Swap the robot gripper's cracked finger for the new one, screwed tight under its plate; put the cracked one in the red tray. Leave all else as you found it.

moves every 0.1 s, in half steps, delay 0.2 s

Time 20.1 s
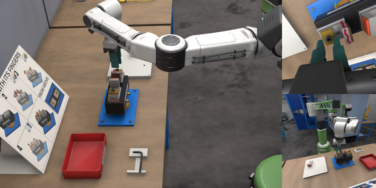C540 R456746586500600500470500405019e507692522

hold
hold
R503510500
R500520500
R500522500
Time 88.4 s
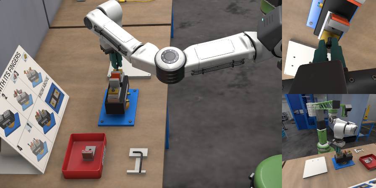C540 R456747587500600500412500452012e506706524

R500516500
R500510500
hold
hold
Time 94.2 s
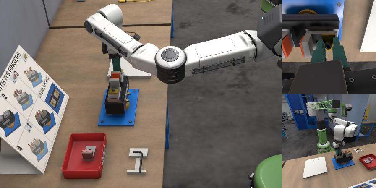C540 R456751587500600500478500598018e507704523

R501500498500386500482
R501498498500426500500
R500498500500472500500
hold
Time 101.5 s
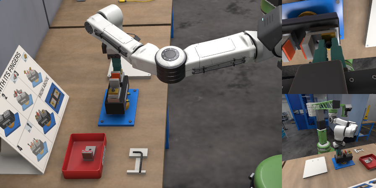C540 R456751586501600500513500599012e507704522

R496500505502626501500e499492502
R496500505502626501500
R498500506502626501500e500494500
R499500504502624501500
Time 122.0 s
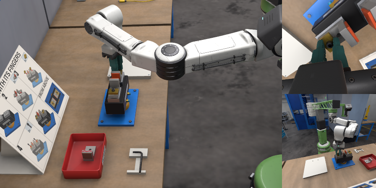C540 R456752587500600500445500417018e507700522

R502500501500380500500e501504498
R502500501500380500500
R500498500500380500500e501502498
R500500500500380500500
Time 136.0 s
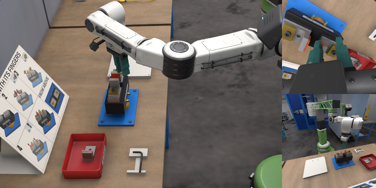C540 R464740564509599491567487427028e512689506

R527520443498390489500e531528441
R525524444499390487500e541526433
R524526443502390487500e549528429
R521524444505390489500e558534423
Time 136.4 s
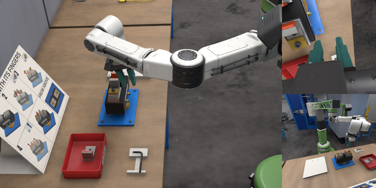C540 R470745551521598500598479498028e518691495

R518526444507390490500e566536422
R517528446509390491500e574548425
R515532445507390493500
R514528443511390495500
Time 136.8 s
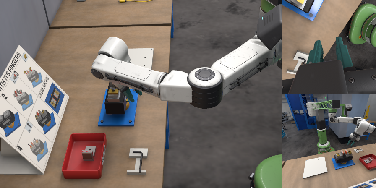C540 R475750539520596521567471568028e531698479

R513530441511390498500e601536435
R513534438512390501500e605532443
R511534437510392503500e607528451
R510536435511392505500e603522461
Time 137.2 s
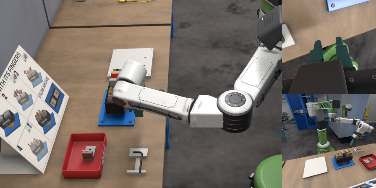C540 R478757527499593537497463593028e550708465

R511538434510390507500e593516471
R512540432510394507500e580522481
R514542433507400507500e569548493
R511538444504418508500e548552502
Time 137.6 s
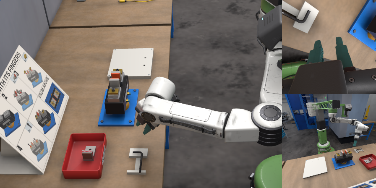C540 R480765513467590529434456561028e572713456

R508532459501440506500e526538504
R504520478500466503500e510516503
R503508492
hold
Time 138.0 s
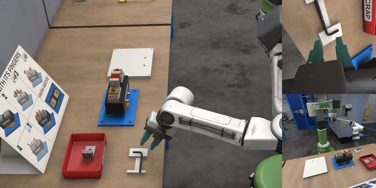C540 R483773502451587507414450512028e583721456

R500500500
hold
hold
R493512493500500500486
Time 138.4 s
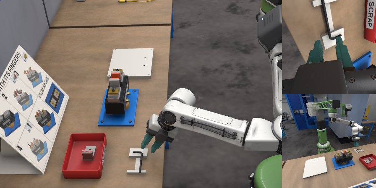C540 R483774501450586504414450507028e584722456

R483524483
R478532479
R478532482
R480532490
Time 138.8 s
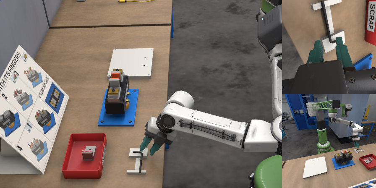C540 R481777499450586504414450507028e583724457

R482528497
R490518500
hold
hold
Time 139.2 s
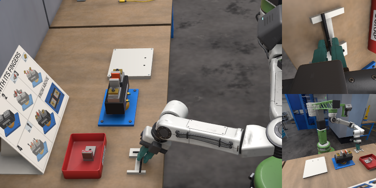C540 R477784496450587504414450507014e581728458

R500498500500500500486
hold
hold
hold
hold
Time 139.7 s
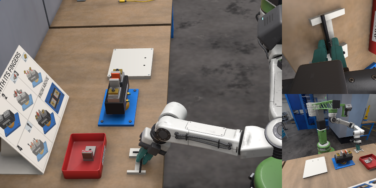C540 R477784496450586504414450507014e581728459

hold
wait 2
R500492500e495488496
R499482504498502499500
R498472523499514492500
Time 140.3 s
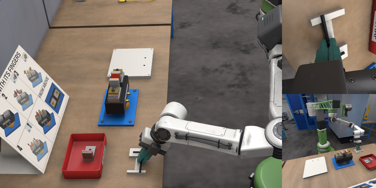C540 R477784496450586504414450507006e581728459

R497464545496532482500
R495452568491552471500
R492442586487566463500
R490438596481572462500e365416543
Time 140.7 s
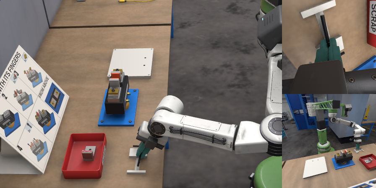C540 R476779501456590508412456517006e575722458

R490438596474574464500e361416562
R489438593469576468500e365422580
R489440591467576471500
R486440588462574477500e389424605
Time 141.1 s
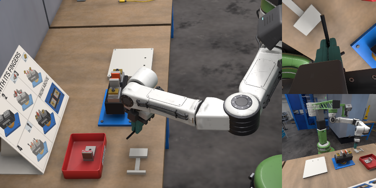C540 R474767520487599510425484564006e548706466

R482442586458574482500e402422615
R480442586457576488500e417426622
R477442587456576496500
R474448587456574503500
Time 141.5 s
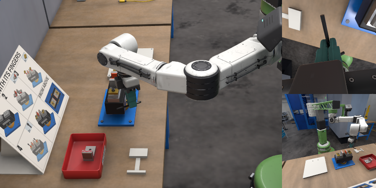C540 R471754538504599484471516594006e524690487

R470446589457574508500
R466450591458576514500e474444607
R465452593459576520500e486444598
R465456596462574525500e495450585
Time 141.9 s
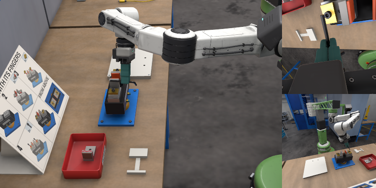C540 R465742557488588455522547586006e512677512

R466464599467574528500e500460572
R467478600474574533500e502470558
R470496597478570534500e496496539
R479522574486552527500e488532521
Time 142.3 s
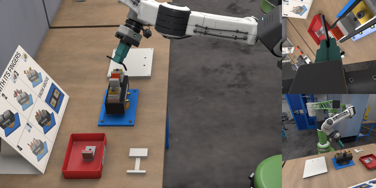C540 R457734577447569450550573547006e510667531

R487544545493532517500
R495544521499514509500
R500530507
R500516500
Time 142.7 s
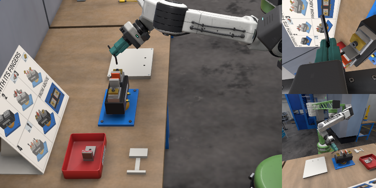C540 R452737593420551469548586518006e508671537

hold
hold
hold
hold
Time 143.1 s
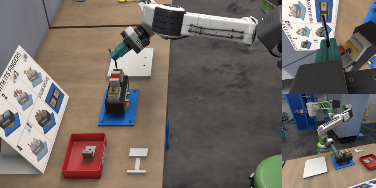C540 R451741594419550470547587517006e507673538

R503500500
R504504498500502500500
R503506500
R500506500
R500506500
R501506498
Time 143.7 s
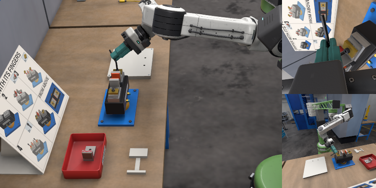C540 R452742594418550471547587517006e507674538

R500506500
R500506500
hold
hold
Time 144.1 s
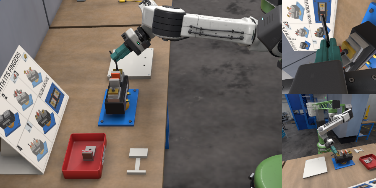C540 R452743594418550471547587517006e507675538

R500500500
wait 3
R504500501500512500500
R508502503500524500500
R510502503502530501500e509478460
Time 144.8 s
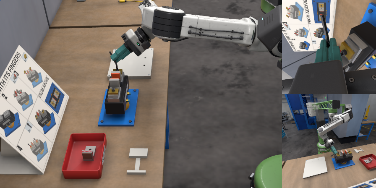C540 R452744594418550471547587517006e507675538

R510502503500532500500
R509502501498532499500
R510502503498532499500
R510502503498532499500
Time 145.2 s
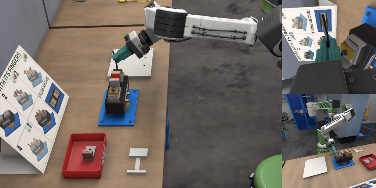C540 R453744594414549488548587508006e508672531

R512502501498534499500e514496446
R512502501497534498500e515508435
R513502499497532498500
R510502500497520500500
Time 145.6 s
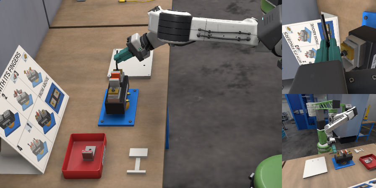C540 R455744595413549507549587498006e511670521

hold
R507502500496504499500
hold
hold
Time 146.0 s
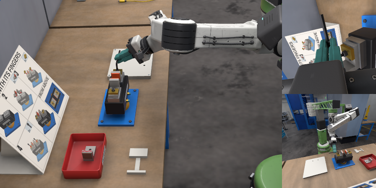C540 R456744595415548519548587492006e513672513

R504502501496494499500
R503502500496488499511
R503502500497490498500
hold
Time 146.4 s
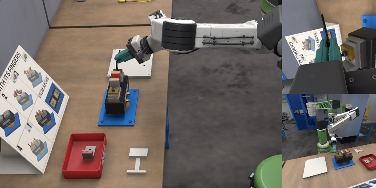C540 R456744595414549518548587492006e513672514

R503502500496500499500
hold
hold
hold
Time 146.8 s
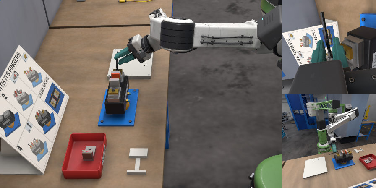C540 R456744595414550514549587493018e512672516

hold
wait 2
R497498500500492500500
R494498501500484500500
R494498501501482498500
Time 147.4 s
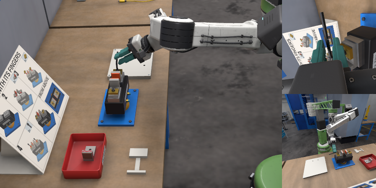C540 R456744595414550513549587493018e512672516

R496498499501482498500
hold
hold
hold
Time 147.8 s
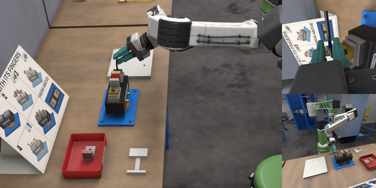C540 R455744595413550502550587500018e510674520

R500500500500500500482
hold
hold
hold
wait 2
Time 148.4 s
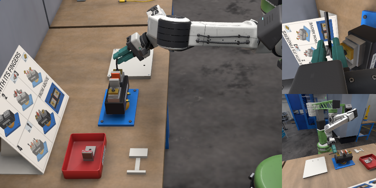C540 R455744595413550502550587500012e510674521

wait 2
R500492500
R500486500
R500482500
R500484500e504484505
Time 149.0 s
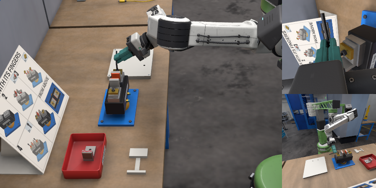C540 R455744595414550502550586500006e510674521

hold
R502496501
hold
hold
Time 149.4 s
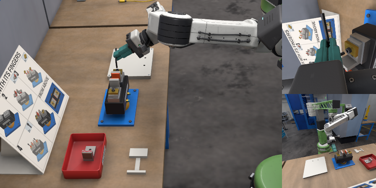C540 R455741595413550502550587500006e511671521

R503476490498492496500
R504458474500480490500e507490487
R513460445502458480500e504504481
R519482420507438470500e501512481
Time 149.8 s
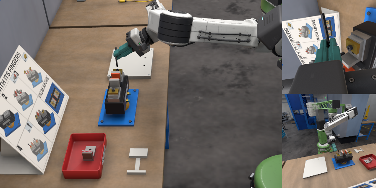C540 R455738593414552498552586501006e511670521

R524500406511428464500e501514486
R528516404516422465500e502512484
R529526405522420466500e503518475
R530532408525422469500e506532457
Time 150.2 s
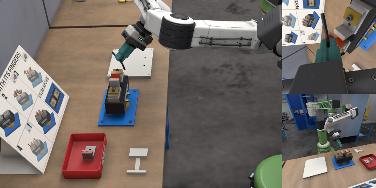C540 R459735576436570469562571533006e512671517

R530536411530422472500e511548441
R529540415534422477500e518552431
R527542418536422484500e527556421
R525542422537422490500e539560412
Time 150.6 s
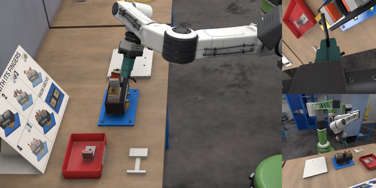C540 R466742558475588459543548577006e513678508

R523544423540422497500e548564409
R521544424539422501500e565560404
R517546421540424507500e578562403
R513546423538424513500
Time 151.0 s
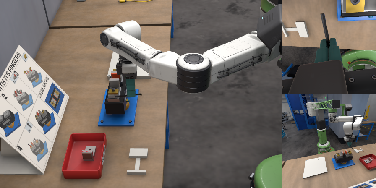C540 R471751541498598479493521598006e521690491

R512544422536424519500e602584413
R510550421534424522500
R509550420530422527500
R507548419525422530500
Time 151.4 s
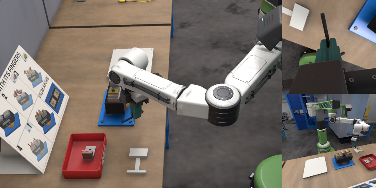C540 R474761524492600505440492580006e540705472

R505548415519424536500e620574463
R505548415514426535500e615570477
R504544426509438531500e592562492
R504536444504452525500
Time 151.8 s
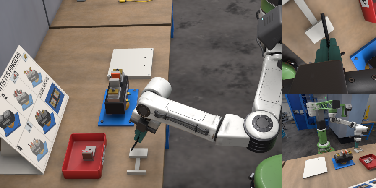C540 R476772506464593509413464533006e565723461

R503530468501472513500
R503524490
R500514500
hold
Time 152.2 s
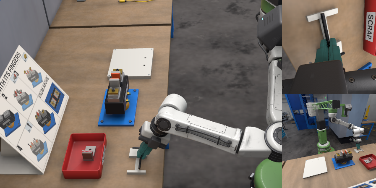C540 R477779496450587499414450505006e580734461

hold
hold
R502508501
R502516501
R500516500
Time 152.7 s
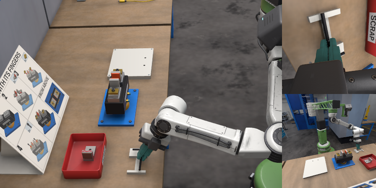C540 R477781496450587499413450506006e581735461

R500512500500500500510
R500506500500500500508
hold
hold
